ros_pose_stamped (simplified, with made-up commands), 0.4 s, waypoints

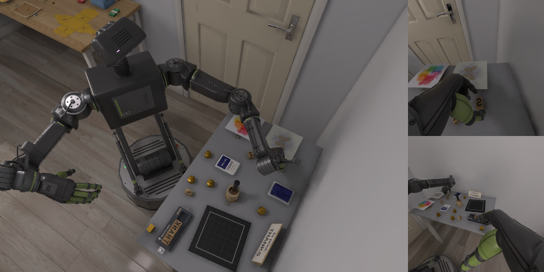R 403 -255 294, -32 51 -80, 85 53 0, 96, tips 15 -12 123, 21 106 124, 4 106 125, -13 107 122, -28 104 102. L 568 485 53, 25 36 -90, 83 -56 1, 26, tips 15 -18 125, 15 -75 126, 7 -44 74, -10 -40 66, -22 -39 60. Base. Camera 895 -55 1113, -49 23 -84, 44 90 0
right_pose: {position: {x: 0.4033, y: -0.2545, z: 0.2940}, orientation: {x: -0.457, y: -0.831, z: -0.154, w: 0.277}}
right_gripper: {position: 0.0960}
right_thumb: {thumb_x: 0.0149, thumb_y: -0.0121, thumb_z: 0.1231}
right_index: {index_x: 0.0211, index_y: 0.1057, index_z: 0.1242}
right_middle: {middle_x: 0.0039, middle_y: 0.1063, middle_z: 0.1253}
right_ring: {ring_x: -0.0125, ring_y: 0.1067, ring_z: 0.1216}
right_little: {little_x: -0.0281, little_y: 0.1044, little_z: 0.1022}
left_pose: {position: {x: 0.5676, y: 0.4849, z: 0.0532}, orientation: {x: -0.861, y: -0.456, z: -0.202, w: 0.103}}
left_gripper: {position: 0.0263}
left_thumb: {thumb_x: 0.0147, thumb_y: -0.0182, thumb_z: 0.1246}
left_index: {index_x: 0.0150, index_y: -0.0753, index_z: 0.1257}
left_middle: {middle_x: 0.0066, middle_y: -0.0436, middle_z: 0.0736}
left_ring: {ring_x: -0.0097, ring_y: -0.0403, ring_z: 0.0661}
left_little: {little_x: -0.0216, little_y: -0.0393, little_z: 0.0596}
base: {forward: 0.0000, left: 0.0000, turn_left: 0.000}

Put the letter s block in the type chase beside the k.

right_pose: {position: {x: 0.4034, y: -0.2544, z: 0.2940}, orientation: {x: -0.458, y: -0.831, z: -0.154, w: 0.277}}
right_thumb: {thumb_x: 0.0149, thumb_y: -0.0120, thumb_z: 0.1231}
left_pose: {position: {x: 0.5652, y: 0.4855, z: 0.0433}, orientation: {x: -0.861, y: -0.456, z: -0.202, w: 0.103}}
left_gripper: {position: 0.0260}
left_thumb: {thumb_x: 0.0146, thumb_y: -0.0181, thumb_z: 0.1246}
left_index: {index_x: 0.0149, index_y: -0.0751, index_z: 0.1257}
left_middle: {middle_x: 0.0066, middle_y: -0.0437, middle_z: 0.0738}
left_ring: {ring_x: -0.0097, ring_y: -0.0403, ring_z: 0.0662}
left_little: {little_x: -0.0214, little_y: -0.0394, little_z: 0.0596}
